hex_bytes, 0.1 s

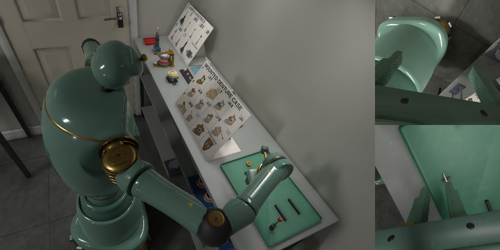R 346 781 462, -2 95 30, 98 -4 20, 26. L -321 1094 934, 2 96 -27, 80 15 58, 110. Base. Camera 1744, 8 72 68, 99 -11 0

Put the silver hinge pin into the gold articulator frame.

74783C88E8798A3761C28800800800800800800000800800800
